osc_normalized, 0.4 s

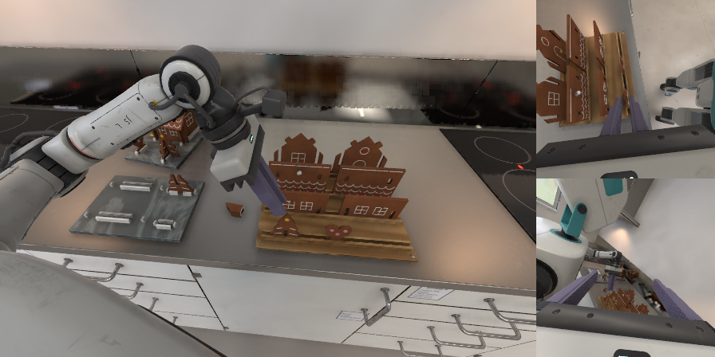R 234 -238 414, 36 93 -7, 88 -32 35, 128. L 397 133 119, 15 -41 -90, -94 -34 0, 17. Base. Head 25 44. Camera 144 35 454, 64 31 -70, 43 -90 0

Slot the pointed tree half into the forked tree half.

[0.000, 0.000, 0.000, 0.000, 0.000, 0.000, -1.00, 0.000, -0.007, -0.013, 0.000, 0.000, 0.000, 0.74, 0.000, 0.000, 0.000, 0.000, 0.000]
